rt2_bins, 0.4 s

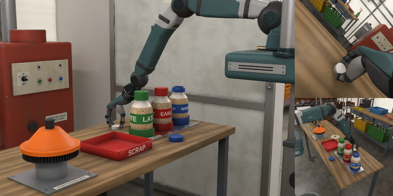R 705 111 20, 0 0 -100, 99 15 0, 37, tips 15 19 124, 21 71 126, 4 69 125. Camera -489 1267 430, 65 -74 -17, -75 -66 0

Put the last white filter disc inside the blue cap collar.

0 127 127 147 128 128 128 204 129 135 127 128 122 127 128 130 127
